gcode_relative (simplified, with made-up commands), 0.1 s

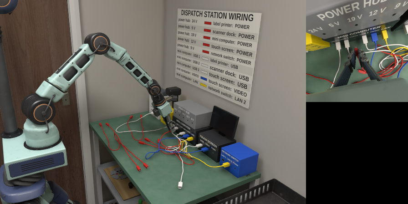R 686 35 66, 42 2 -91, 3 -100 -1, 11. Base. Camera -63 -1112 730, 45 82 -35, 88 -48 1

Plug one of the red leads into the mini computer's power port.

G91 G1 X5.9 Y-0.1 Z-3.2 A0.0 B0.0 C0.0 S0.0
